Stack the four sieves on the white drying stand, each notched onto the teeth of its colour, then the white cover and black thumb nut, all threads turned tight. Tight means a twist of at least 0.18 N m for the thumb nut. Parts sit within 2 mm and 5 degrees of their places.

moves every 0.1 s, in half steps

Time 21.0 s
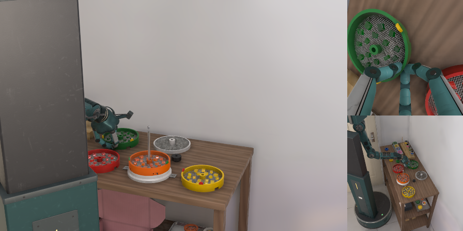C521 R446701693513593534467536413002t500486653i506504651m494504651e405635601

Ri491494495m512493492
Ri491494495
R500496500t500515492i490493494m513492491
R502476499i490492494
R505452493500498500500i487492491
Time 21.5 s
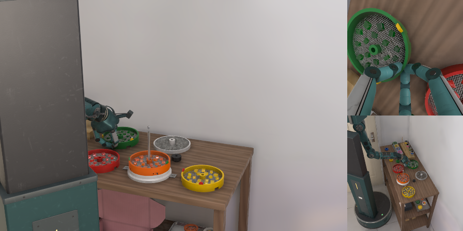C521 R446699693513593534467536413002t500486653i506504651m494504651e405635601

R517430474500494500500
R528420452498488501500
R537418438498486501500
R542422431497484500500
R546426426497484500500
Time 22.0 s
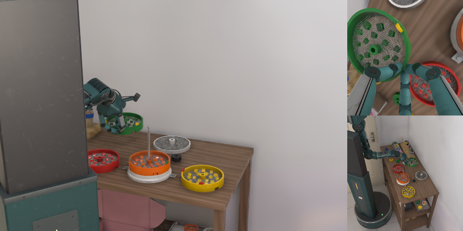C521 R454679680509594534476535410002t500486653i506504651m494504651e403636594

R547428424497484500500
R547430424497482500500
R547430424496482501500
R549432423496484501500
R551436419496484501500
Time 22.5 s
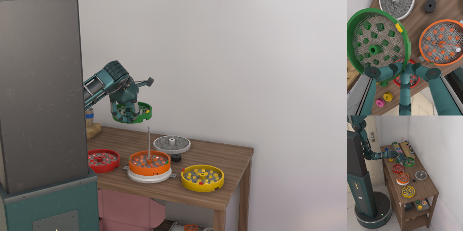C521 R466661660504594532490533406002t500486653i506504651m494504651e408635594

R554448414497484502500
R556464410497484502500
R556488410497486500500t500515492
R553506412497488500500
R541510429498492501500
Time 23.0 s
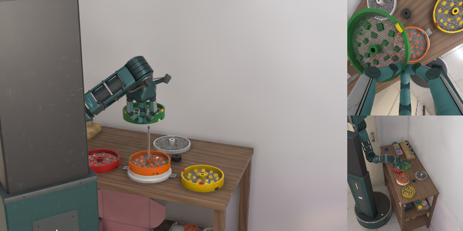C521 R480654637500595531503531405002t500486653i506503651m494504651e422633592

R530506451498494501500
R516504475
hold
hold
hold
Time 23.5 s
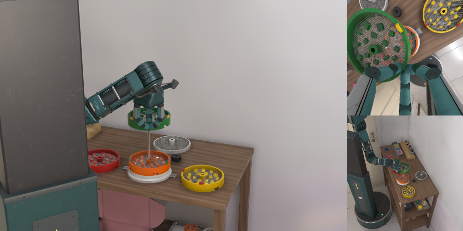C521 R484655630498595530505530405002t500486653i506503651m494504651e425631590

R497508500497500500500
R497518500494500499500
R498522501493500501500
R500522503
R501528502497496500500
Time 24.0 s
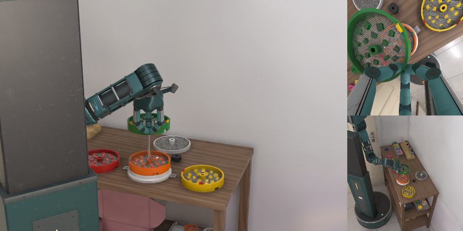C521 R483659631498597526505526404002t500486653i506503651m494504651e424632591

R504538499499492498500
R507546499500492500500
R507550499500490500500
R506550501500490500500
R506550501502490499500
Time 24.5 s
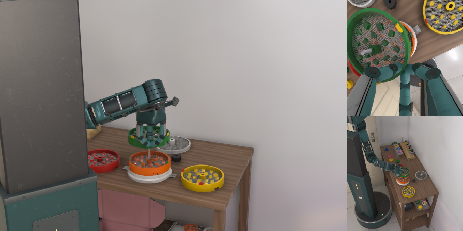C521 R485671631496597525513525404002t500486653i506503651m494503651e425632591

R507550502502490499500
R506550501503490500500
R506544501503492500500
R504538499503494500500
R503528500503496500500
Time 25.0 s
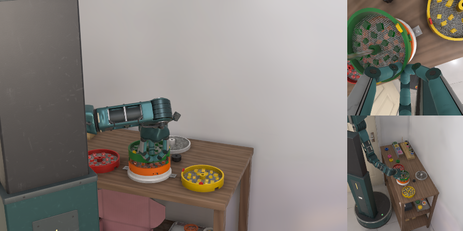C521 R486684631494596526521527406002t500486653i506503651m494503651e428631591

R502520499503498500500
R502516499503500500500
R499514498503500500500
R499508498
R500502500
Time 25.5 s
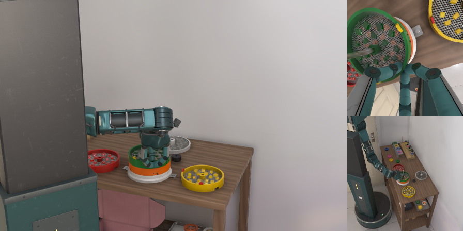C521 R486688631493596528521529407002t500486653i506503651m494503651e429630591

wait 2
Rt500508496i493496496m507496496
Rt500500501i499500500m501500500
Rt500499500i501501500m499501500
Rt500498500i502501500m498501500
Rt500498499i502501499m498501499
Rt500497500i502501500m498501500
Rt500495499i506504500m494504500
Rt500497499i507504501m493504501
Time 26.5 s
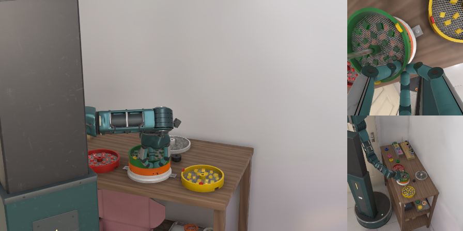C521 R487688631493596528521529407010t500482653i510506651m490506651e429630591

Rt500499499
hold
Ri502501501
Rt500501500
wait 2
R500478500500502500500
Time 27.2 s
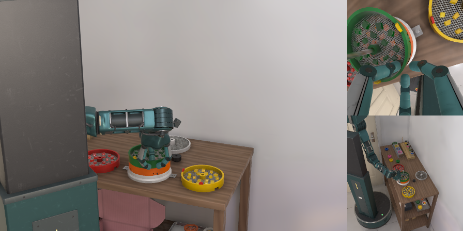C521 R487688631493596528521529407020t500482652i516509652m485509652e429630591

R503458498500504500500
R517454492500516500500
R530464486502528499500
R539482482503534500500
R542498479503536500500
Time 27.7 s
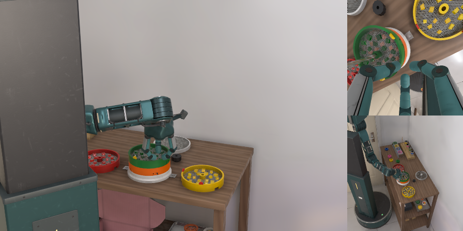C521 R492679628499595530505530405020t500482652i516509652m485509652e428631590

R545510480502538499500
R541514481502538499500
R538518483502538499500
R536522484502536499500
R536524484502536499500
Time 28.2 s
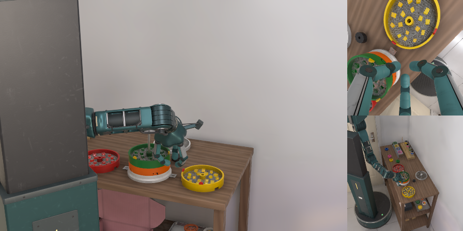C521 R503683624508595530475531408020t500482652i516509652m485509652e428631588

R538526483502536499500
R538528483502536499500
R538528483500534497500
R530522486500526497500
R523516490502518499500
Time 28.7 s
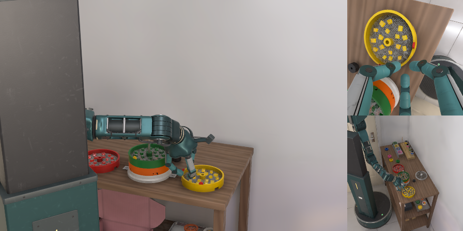C521 R513690619518594527447533422020t500482652i516509652m485509652e428631588

R513510494500510500500
hold
R500500500
hold
R500502500t500499500i501501500m498501500
R500514500
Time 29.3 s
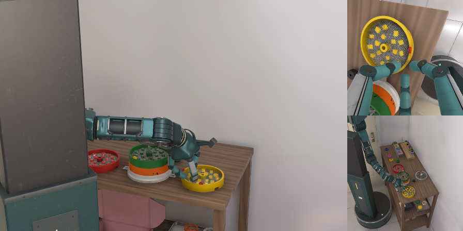C521 R515692618520594527443533425021t500481652i516509652m484509652e429630588

R500526500
R500532500
R500534500
R498530501
R499520498
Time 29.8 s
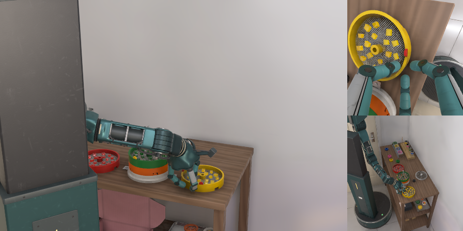C521 R515700618519594527443533425022t500481652i517510652m483510652e431629588

R500510500
hold
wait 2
Rt500504500i496497500m504498500
hold
Rt500504500
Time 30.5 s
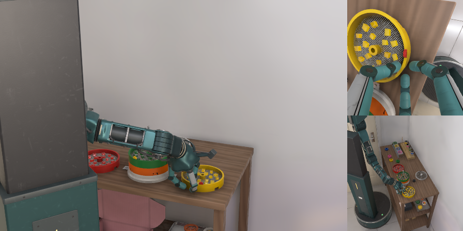C521 R515701618520594527443533425017t500483652i515508653m485509652e432629588

Rt500504500i495497500m504498500
Rt500504500i495497500m504498500
Rt500504500m504498500
Rt500499500i499500499m504498500
Rt500499500i500500499m502499500
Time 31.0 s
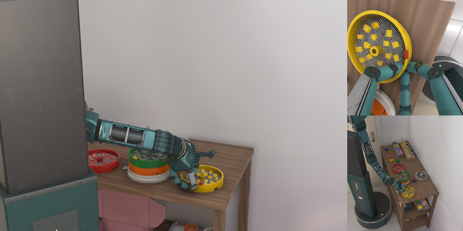C521 R515701618520594527443533425009t500486653i510506653m489506653e432629588

Rt500506497i492496496m506497497
Rt500512495i486492493m510494493
Rt500515493i483490490m515491490
Rt500515492m513492491
Rt500515492i487492491m509494494
Ri487492491m511494493
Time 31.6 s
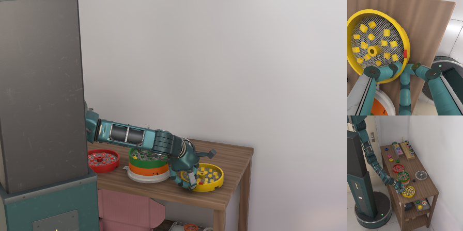C521 R515701618520594526443533425002t500486653i506503651m494503650e432629588

hold
hold
R500480500
R497456500500498500500
R494428502500494500500
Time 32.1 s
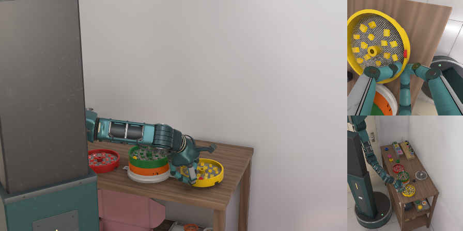C521 R515696618519594526444533424002t500486653i506503651m494503650e430630588

R489412506500488500500
R483402508497482500500
R477400510497476500500
R473402514497470502500
R470404516497466502500
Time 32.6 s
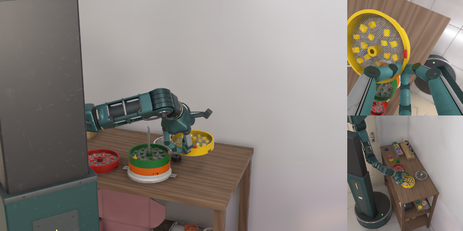C521 R509669621514595527461530413002t500486653i506503651m494503650e429630588

R465412517497466502500
R459422519498464501500
R446440522500464503500
R436458525500464503500
R430482527498464501500
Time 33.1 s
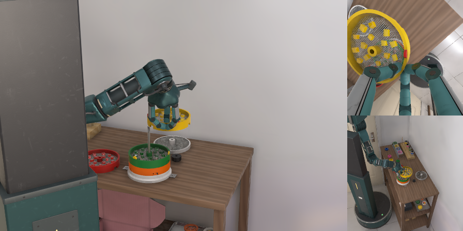C521 R495653626504596527490528404002t500486653i506503651m494503650e431629590

R431502526498468501500
R445510520500474503500
R460510514500482503500
R479506506
R494502502
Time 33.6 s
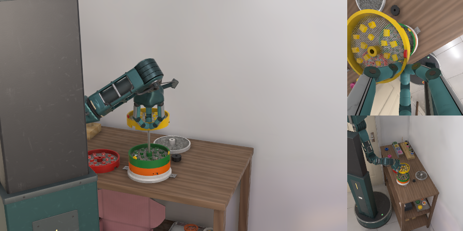C521 R484655630499596526506527404002t500486653i506503651m494503650e426631591

hold
hold
R501508502498498501500
R501518502497498500500
R501520502497500500500
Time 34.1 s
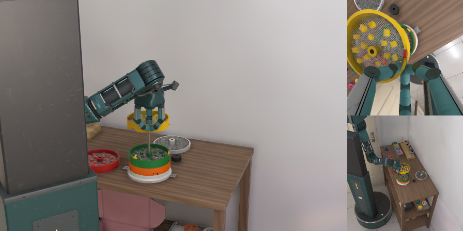C521 R484657631498597525507525403002t500486653i506503651m494503650e426631591

R501520502497502500500
R500526500497500500500
R497536500497500500500
R498544501
R500548500
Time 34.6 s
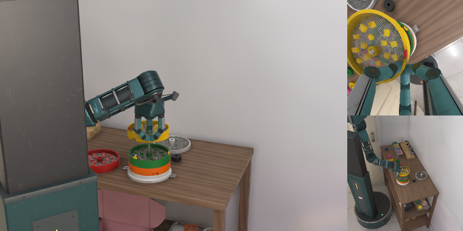C521 R484666631498597523506523403002t500486653i506503651m494503650e424632591

R500548500502502499500
R497548500
R497546500503502500500
R499540498506500501500
R502528499
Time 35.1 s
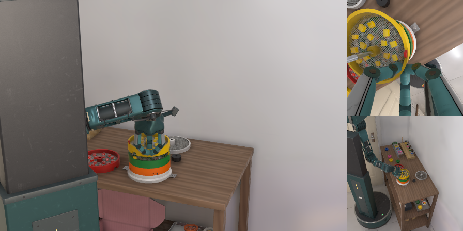C521 R484678631498597526505526403002t500486653i506503651m494503650e421633591

R500520500503500500500
R500516500
R499514498502500499500
hold
R500502500
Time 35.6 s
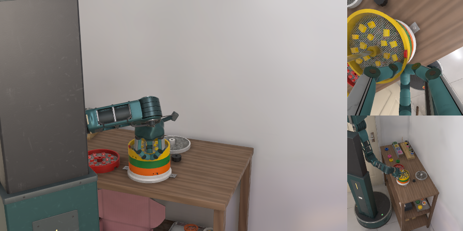C521 R484682631499596527505527404002t500486653i506503651m494503650e420633590

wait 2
Rt500513493i489493492m509495494
Rt500506496i497498497m502499498
Rt500498499i507504501m493504502
Rt500496500i510506502m490506503
Rt500496500
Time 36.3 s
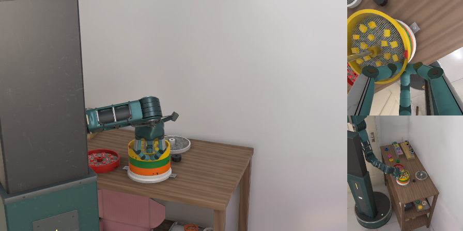C521 R484682631499596526505527404010t500484652i510506651m489506651e420633590

Rt500496500
Rt500499500
hold
hold
hold
R500478500
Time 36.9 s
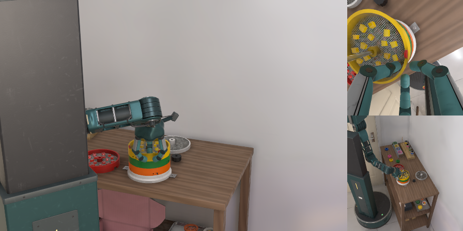C521 R484681631498596527505527404020t500482652i516509653m484509652e420633590

R493456501
R468446502501504502500
R440448501503506500500
R415470506503506500500
R403496513503506500500
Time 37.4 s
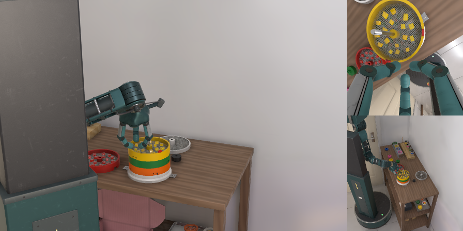C521 R473670631500596528502528404020t500482652i516509653m484509652e410635589

R402524521506506501500
R410542528506506501500
R419554533506506501500
R424558537
R430560537503504500500
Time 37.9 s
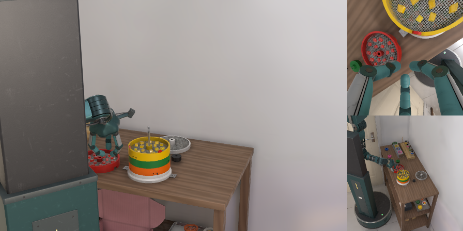C521 R448683640501595531497531405020t500482652i516509653m484509652e386635584

R436556535503504500500
R450544527
R465530520503500500500
R483516511
R495506504502500499500
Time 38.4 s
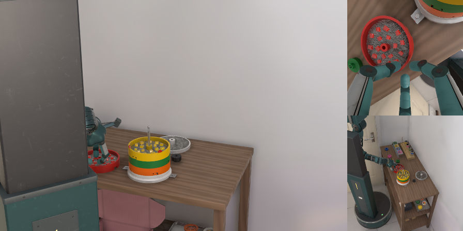C521 R438691645501594533495533406020t500482652i516509653m484509652e380633577

R500500500
hold
hold
hold
R500514500t500499500i501501500m499501500
R500528500
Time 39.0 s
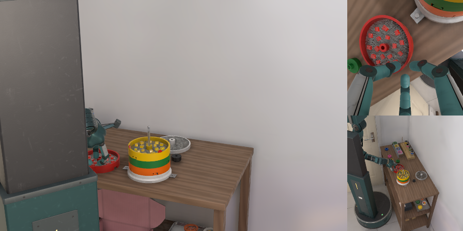C521 R438693645502594533495533406021t500481652i516509653m484509652e380633577

R500536500
R500534500t500499500
R500528500
R500520500
R500512500
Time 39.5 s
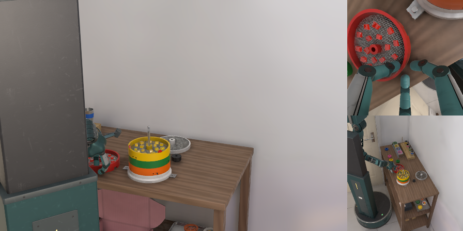C521 R438701645502594533495533406023t500480652i517510653m483510652e381634578

hold
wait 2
Rt500505500i495497500m504498500
hold
Ri495497500m504498500
Rt500505500i495497500m505497500
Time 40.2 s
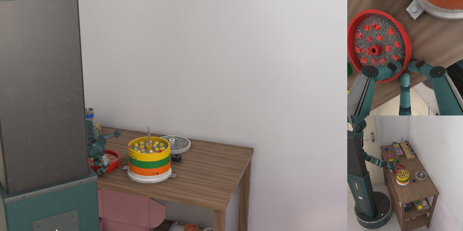C521 R438701645502594533495533406015t500484652i513508653m486508653e381634578

Rt500505500i495497500
Rt500505500i495497500m505497500
Rt500499500i499499499m505497500
Rt500504498i495497497m503498498
Rt500509495i489494493m509495494
Rt500515493i485491491m513492491
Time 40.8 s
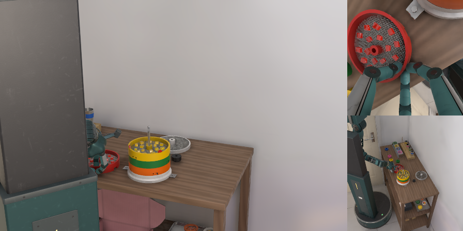C521 R438701645502594533495533406006t500486653i509505653m491505652e381634578

Rt500517492i484490490m514492491
Ri487492492m512492492
Rt500516492i489492493
Ri489492493m511492493
Ri489492493m513492491
R500490500t500517491i489492493
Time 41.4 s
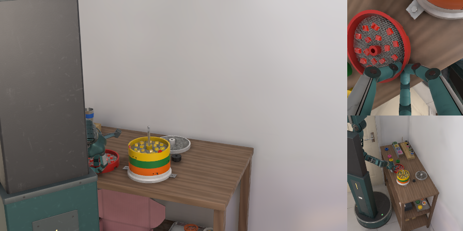C521 R438701645502594533495533406003t500486653i506503651m493504651e381634578

R500470500i490492493
R503444500i486492490
R507422499498502501500
R512408496498504501500
R519404492498506501500
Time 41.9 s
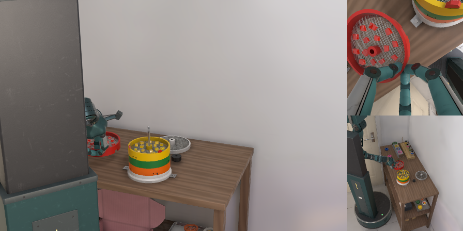C521 R440682645502595532493532406002t500486653i505503651m493504651e380633577

R527404492498510501500
R534404488497514500500
R543408487497516500500
R550416483497520502500
R564428478497524502500
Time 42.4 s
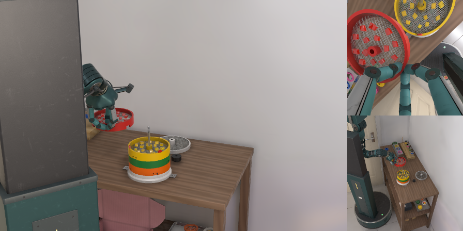C521 R451658641506596529479530407002t500486653i505503651m493504651e387635583

R576446473496526501500
R582468471497526500500
R583492470497526500500
R573506473497522500500
R555510480497516500500
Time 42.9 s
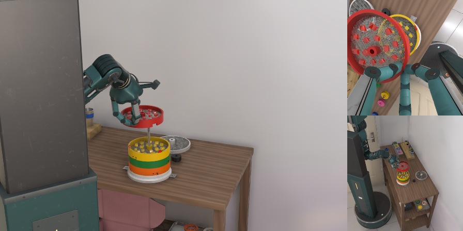C521 R472654633511596524459527413002t500486653i505503651m493504651e402636589

R531508488499510498500
R513504494
hold
hold
R498508501498500501500
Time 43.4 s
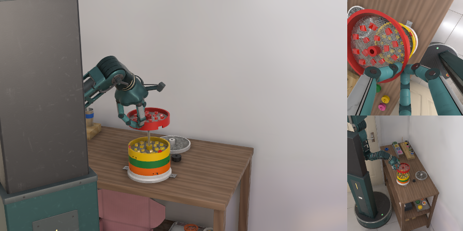C521 R474655632512596523456526414002t500486653i505503651m493504651e404636589

R501518502497500505500
R501520502497500505500
R501518502497500502500
R498524501
R497532500500502500500
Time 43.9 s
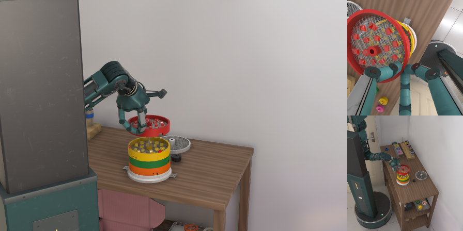C521 R475661633509597521455523413002t500486653i505503651m493504651e404636589

R497540500
R498546501502504499500
R498542501
R497536500503502498500
R499526498
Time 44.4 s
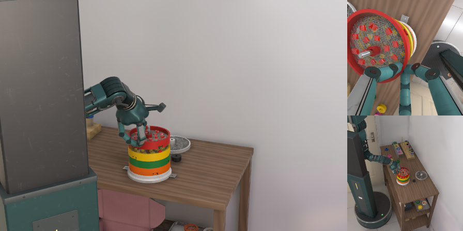C521 R474672633510597522453524415002t500486653i505503651m494504651e399636588

R499520498503500498500
R500514500
R500514500
R500508500
hold
hold
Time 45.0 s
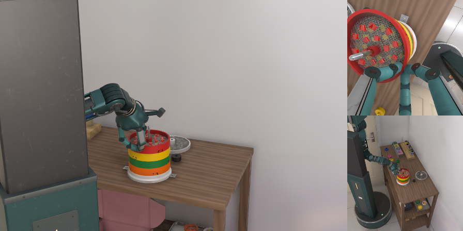C521 R474675633512597523454526415003t500486654i506503651m493504651e397636587

Rt500508496i493496496m507496496
Rt500501500i499500500m501500500
Rt500499500i501501500m499501500
Rt500498500i502501500m498501500
Rt500498499
Rt500497500i502501500m498501500
Rt500495499i507504500m495503500
Ri507504501m494503501
Ri506504501m494503501
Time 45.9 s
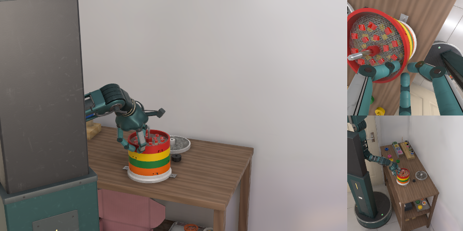C521 R474675633511597523454526415017t500480652i513507652m487507651e397636587

Rt500501500i504502501
Rt500502500m498501501
hold
hold
R500478500
R501452504
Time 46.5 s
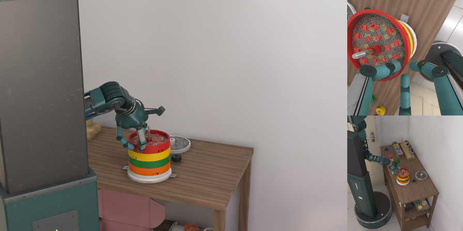C521 R474672633511597523454526415020t500481652i516509652m484509653e397636587

R506430521
R511422540498500501500
R519428564497500502500
R527444583497498502500
R533468594497498502500
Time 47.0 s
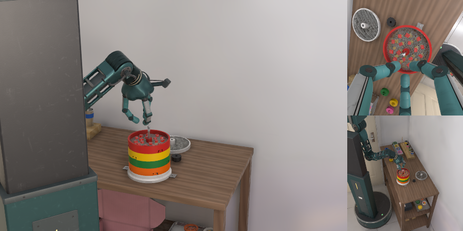C521 R479655648510597521454523414020t500481652i516509652m484509653e411635594

R537490598
R540508599497498500500
R540518596497498500500
R541524595
R541528595498500501500
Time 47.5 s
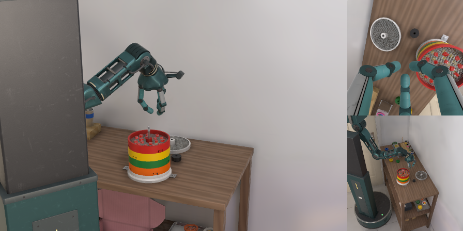C521 R489658674509598518455520413020t500481652i516509652m484509652e426629608

R541530595497498500500
R541532595497498500500
R539532592
R536528584499500498500
R528520565
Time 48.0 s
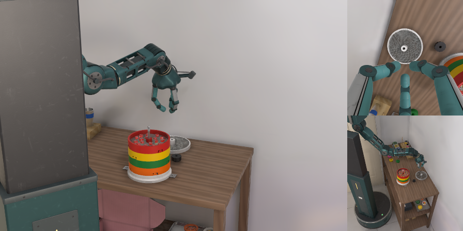C521 R499666698508599515455517412020t500481652i516509652m484509652e438616626

R520514545500500500500
R513508523
hold
hold
hold
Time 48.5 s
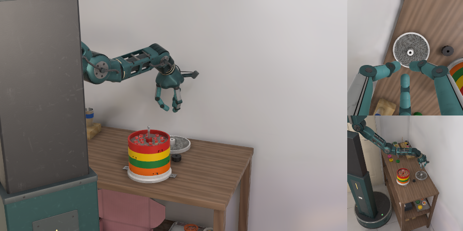C521 R501667702507599515455517412020t500481652i516509652m484509652e442609631

hold
hold
R500504500
R500516500e499518498
R500532500e499536498
R499546498e499546498
